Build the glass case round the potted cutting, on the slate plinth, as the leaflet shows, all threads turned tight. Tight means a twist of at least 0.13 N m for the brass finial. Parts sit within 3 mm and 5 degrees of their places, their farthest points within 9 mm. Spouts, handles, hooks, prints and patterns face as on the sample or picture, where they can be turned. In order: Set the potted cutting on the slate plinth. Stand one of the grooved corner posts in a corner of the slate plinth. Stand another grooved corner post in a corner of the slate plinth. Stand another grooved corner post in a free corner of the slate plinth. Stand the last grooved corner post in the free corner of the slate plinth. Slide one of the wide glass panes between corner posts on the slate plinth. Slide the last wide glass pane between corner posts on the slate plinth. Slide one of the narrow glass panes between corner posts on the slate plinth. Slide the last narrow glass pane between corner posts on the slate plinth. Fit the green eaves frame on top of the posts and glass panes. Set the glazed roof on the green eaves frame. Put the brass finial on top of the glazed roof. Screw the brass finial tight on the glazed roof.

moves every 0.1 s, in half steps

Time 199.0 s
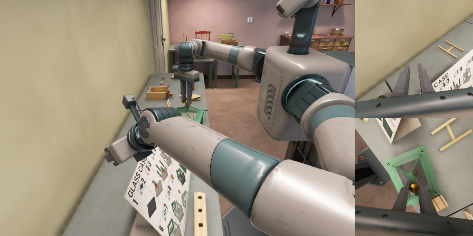C529 R508615498499600500436499577025e533560578 L450595370440564547561500579022e550547278

R503498500499644502500e500490500
R503498500499644502500
R504498501500644500500
R503500502500644500500e502486501
R502500501500642500500
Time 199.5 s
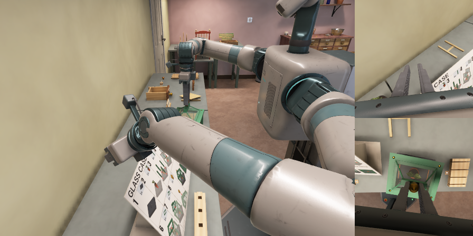C529 R508615498500600501532500595025e533558578 L450595370440564547561500579022e550547278

R502500501500642500500
R502500501500644500500
R502500501500644500500
R502498501500636500500e502488501
R503498500500600500500
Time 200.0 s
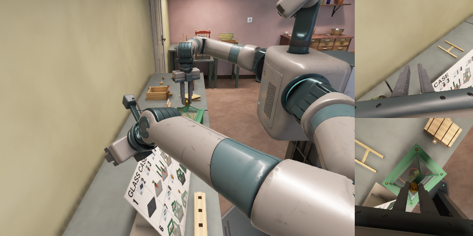C529 R508615498500600501597500524025e534556578 L450595370440564547561500579022e550547278

R503500500500558500507
hold
hold
R503498502
R503498502500492500500
